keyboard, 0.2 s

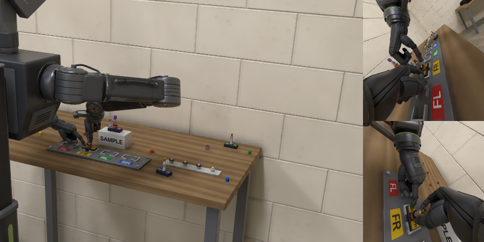R -319 649 1684, 1 100 0, -35 0 94, 9, tips 12 25 105, 15 55 106, 5 38 59, -8 34 52, -18 34 47. L -393 690 1700, 22 97 1, -97 22 -6, 0, tips 27 -65 79, 24 -92 102, 5 -34 54, -9 -32 49, -19 -31 46. Base. Camera 1567, 2 31 95, 100 -5 0

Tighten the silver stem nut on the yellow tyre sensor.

R> x6 thumb -5 5 0 index 6 -4 0
